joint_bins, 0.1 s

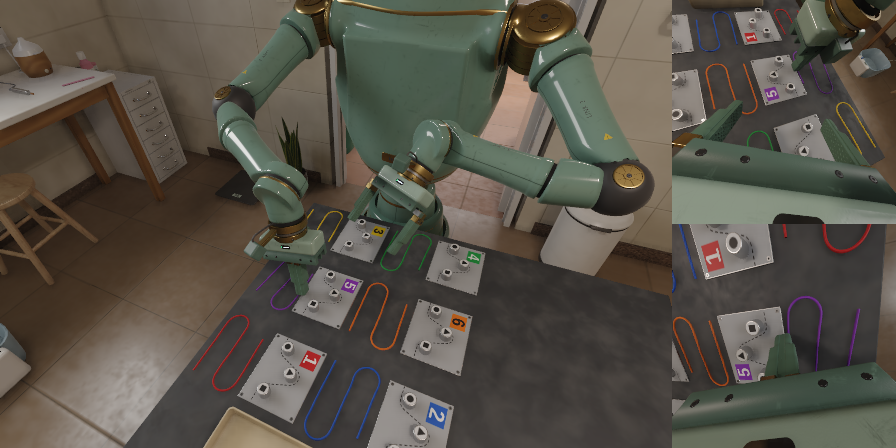R joints 76 15 -82 77 88 -84 -102, 566 -13 817, 19 21 -96, 16 -97 -18, 0. L joints 64 41 -87 138 41 -95 -79, 427 73 888, 66 -30 -68, -42 -91 0, 110. Torso joints 286. Camera 896 276 1374, -63 -39 -67, -49 87 -4

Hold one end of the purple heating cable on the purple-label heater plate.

128 129 128 128 128 128 127 0 128 128 128 128 128 128 128 255 128
